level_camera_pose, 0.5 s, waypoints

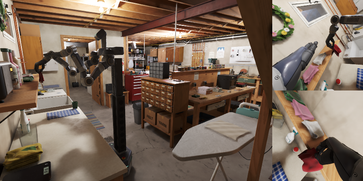R -1001 130 1512, -15 98 -9, -46 -15 -87, 0, tips 15 46 121, 21 59 125, 4 56 124, -13 53 121, -27 55 109. L -749 31 1351, -53 84 14, 81 55 -22, 28, tips 55 -104 74, 27 -144 97, 4 -149 107, -17 -145 97, -40 -123 85. Base. Camera 630, 0 21 98, 100 1 0
R250533628485598491454485413000t500500500i500500500m500500500r500500500l500500500 L313508588447584514581555478028t500500500i500500500m500500500r500500500l500500500 B500500500

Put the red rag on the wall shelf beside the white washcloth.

R242533623485598491454485413000t502512495i499489496m501497498r500501500 L313508588448584513582554479027t500500501m500500499
